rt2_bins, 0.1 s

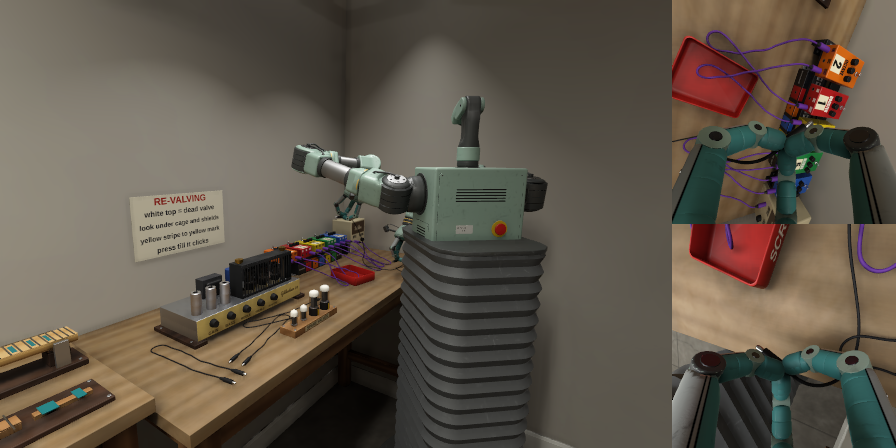R 383 93 77, -18 33 -93, 44 -82 -37, 2, tips 0 -9 127, 9 2 132, -9 2 132. L 433 317 251, 17 43 -89, -20 90 40, 2, tips 0 9 127, 9 -2 132, -9 -2 132. Base. Camera -1002 527 482, 98 -12 -17, -12 -99 1

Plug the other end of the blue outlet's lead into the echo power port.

0 132 128 138 131 130 114 255 128 127 128 129 129 129 127 129 129 136 128 124 133 128 116 255 128 128 128 128 128 128 128 128 128 128 128 128
